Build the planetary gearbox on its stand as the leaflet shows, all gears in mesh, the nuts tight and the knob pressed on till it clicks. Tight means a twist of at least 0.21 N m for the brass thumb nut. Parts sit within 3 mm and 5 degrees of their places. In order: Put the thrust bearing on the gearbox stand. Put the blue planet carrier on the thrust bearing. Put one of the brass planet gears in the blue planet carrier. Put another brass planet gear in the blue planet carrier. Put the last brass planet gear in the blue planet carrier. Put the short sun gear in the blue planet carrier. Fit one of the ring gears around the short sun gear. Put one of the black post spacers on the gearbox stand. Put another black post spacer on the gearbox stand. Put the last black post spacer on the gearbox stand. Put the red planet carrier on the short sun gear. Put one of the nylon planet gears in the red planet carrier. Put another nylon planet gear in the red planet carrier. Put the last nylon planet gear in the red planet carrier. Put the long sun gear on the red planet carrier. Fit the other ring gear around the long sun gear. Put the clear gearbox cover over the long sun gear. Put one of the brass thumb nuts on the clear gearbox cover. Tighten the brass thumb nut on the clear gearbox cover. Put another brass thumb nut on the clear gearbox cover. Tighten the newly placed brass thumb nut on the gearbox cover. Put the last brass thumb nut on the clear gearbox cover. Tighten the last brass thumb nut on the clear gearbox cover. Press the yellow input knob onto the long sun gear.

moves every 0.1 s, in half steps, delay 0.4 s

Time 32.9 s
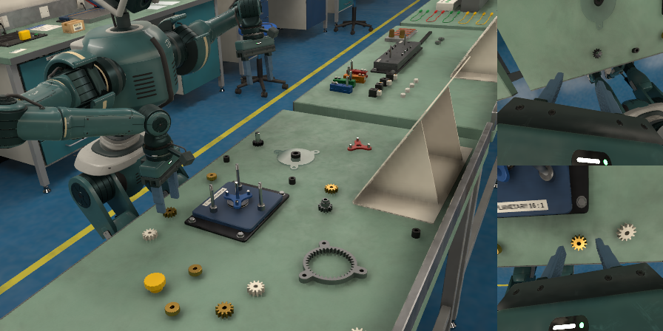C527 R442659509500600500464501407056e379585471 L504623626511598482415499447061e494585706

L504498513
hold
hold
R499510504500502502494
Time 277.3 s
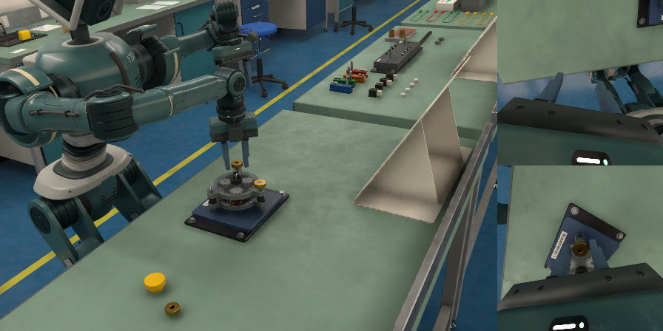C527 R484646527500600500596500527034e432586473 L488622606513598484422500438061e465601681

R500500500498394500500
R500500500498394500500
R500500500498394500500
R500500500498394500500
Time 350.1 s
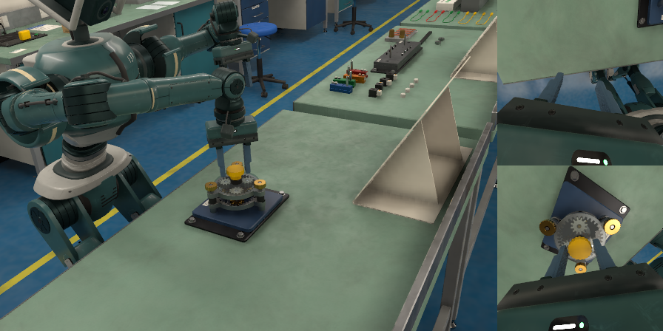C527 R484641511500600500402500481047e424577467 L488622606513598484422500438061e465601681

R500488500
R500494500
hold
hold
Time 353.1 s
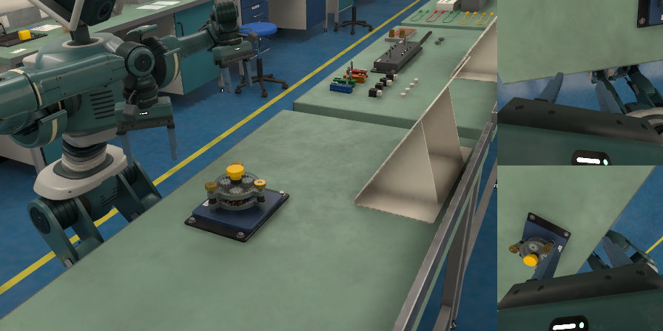C527 R443619488500600500402500481080e382569444 L488622606513598484422500437061e466601681

hold
hold
hold
hold
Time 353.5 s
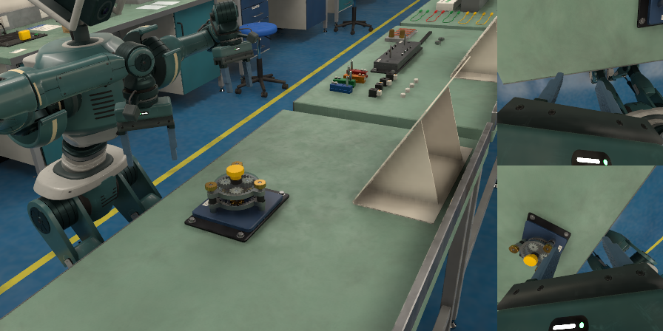C527 R443619488500600500402500481080e382569444 L488622606513598484422500437061e466601681

done
